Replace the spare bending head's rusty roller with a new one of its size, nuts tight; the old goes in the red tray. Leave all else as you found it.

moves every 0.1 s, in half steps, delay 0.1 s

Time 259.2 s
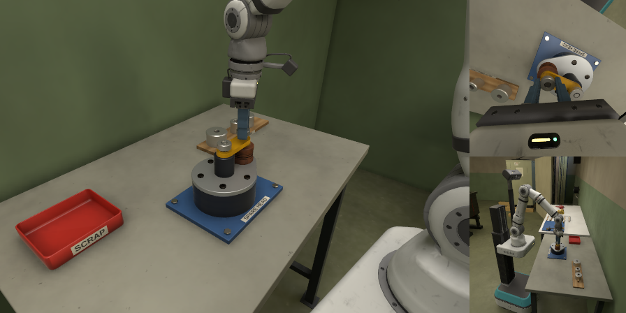C531 R506572391500600500497500400029e556459335

R500498497501376498500
R500498497498376499500
R500498497498376499500
R500498497501376498500
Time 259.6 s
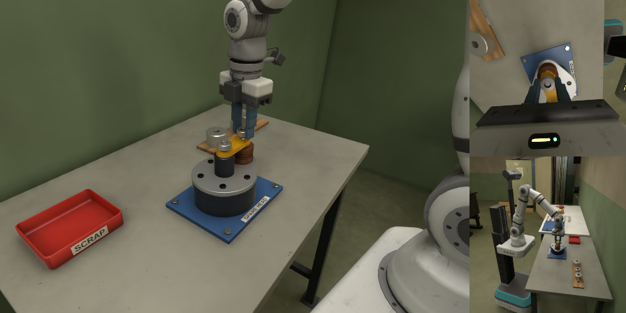C531 R506572391500600500575500434029e556459335

R500500497501376498500
R500500497500376497500
R500500497500376497500
R501500498500376497500
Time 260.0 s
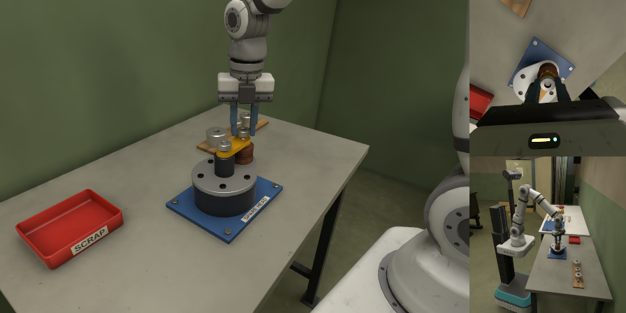C531 R506572391500600500599500516029e557459335

R501498498500376497500
R501498498500376497500
R501498498501376498500
R501498498501378498500
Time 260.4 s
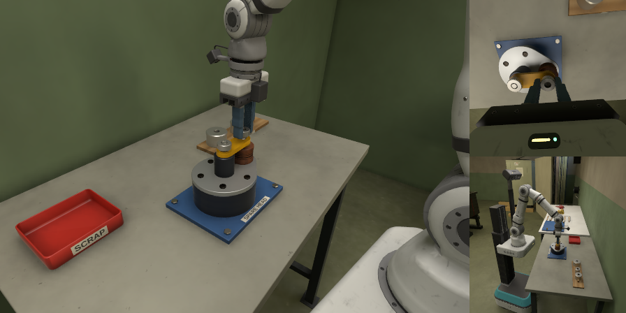C531 R506571391500600500549500587029e557459335

R501498498501378498500
R501498498501378498500
R501498498501378498500
R501498498501378498500
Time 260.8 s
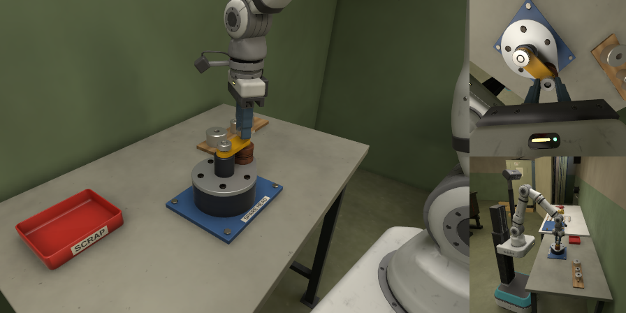C531 R506571391500600500464500593029e557459335

R500498497501378498500
R500498497501378498500
R500498497501378498500
R500498497500384500510
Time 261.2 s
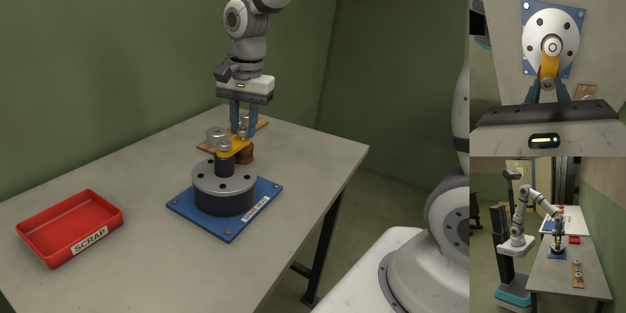C531 R506571391500600500405500532029e557459335

R501500498498418499507
R501500498498464499500
R500498500500532500500
R500498500502588501500
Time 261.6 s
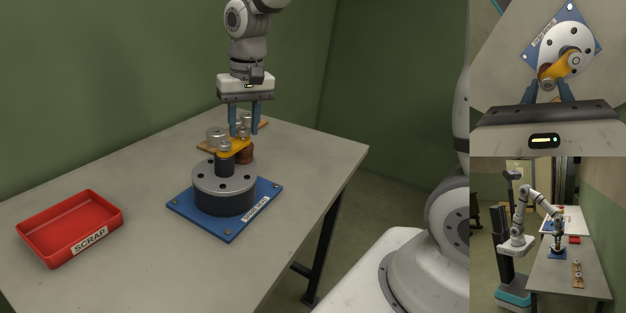C531 R506571391500600500403500474037e556459335

R500500500500618500500
R500500500499624502500
R499500502499624502500
R500500500500624500500
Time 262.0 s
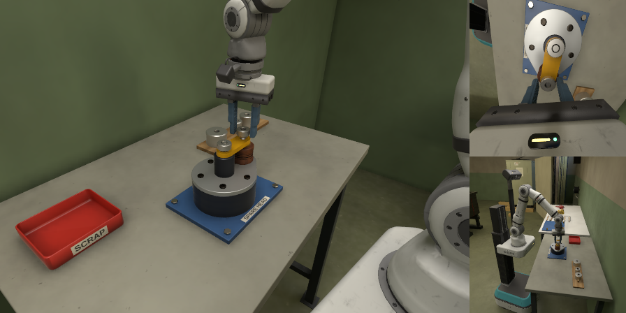C531 R506571391500600500411500546036e557459335

R500500500500624500500
R500500500499624502500
R501498498500624503500
R501500498500624500500
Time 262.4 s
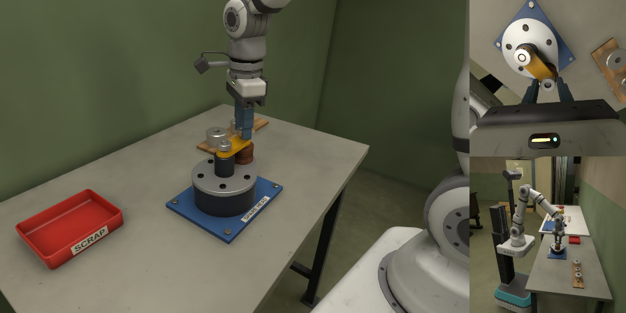C531 R506571391500600500480500598036e556459335

R498500499500624500500
R499500502499624502500
R500498500499624502500
R501500498499624502500
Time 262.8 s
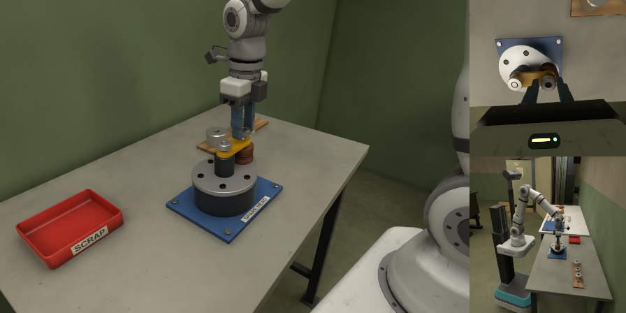C531 R506571391500600500565500576036e556459335

R500500500500624500500
R500500500500624500500
R500500500499622502500
R500500500500622503500
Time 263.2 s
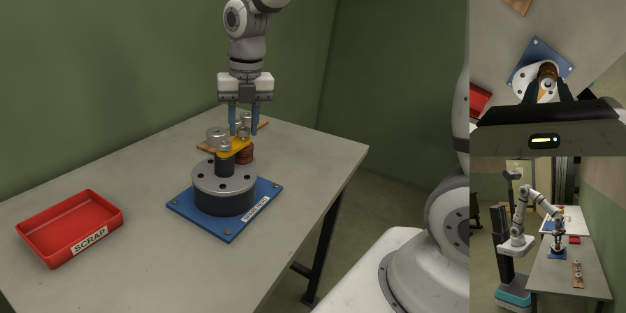C531 R506571391500600500600500497036e556459335

R500500500502624501500
R500498500500624500500
R500500500499624502500
R502500501499624502500
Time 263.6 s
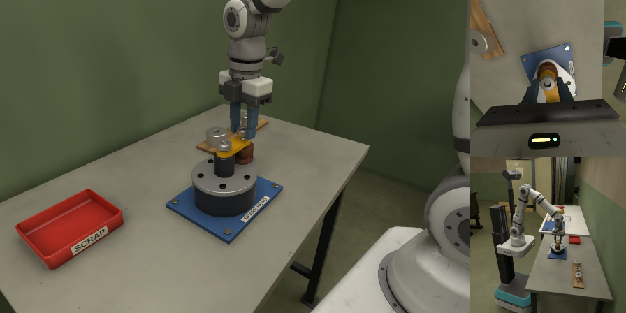C531 R506571391500600500561500420036e556459335

R501500498499624502500
R500498500500616500489
R500500500502574501500
R500500500502528501500
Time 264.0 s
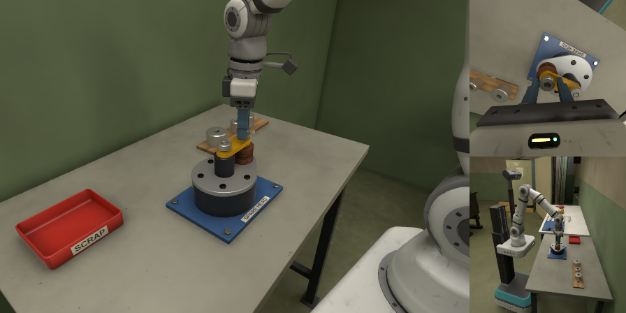C531 R506571391500600500478500403036e556459335

R500500500500504500500
hold
hold
R500498497500500500495
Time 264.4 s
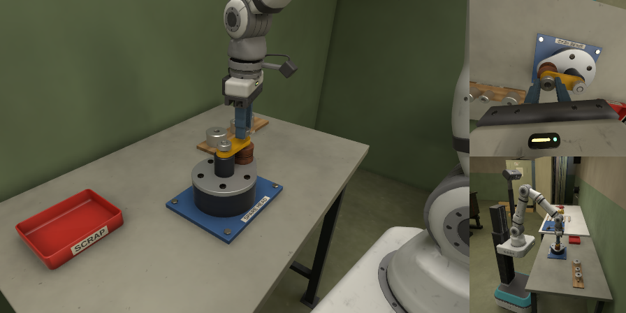C531 R506571391500600500465500406029e556459335

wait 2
R500498497500450500500
R500498497500402500500
R500498497501380498500
R500498497501378498500
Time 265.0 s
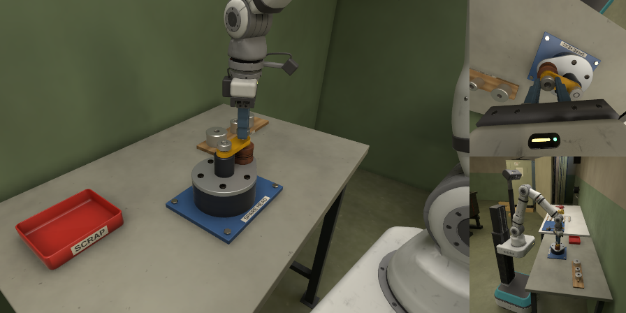C531 R506571391500600500498500400029e557459335

R500498497501376498500
R500498497498376499500
R500498497500376497500
R500498497501376498500
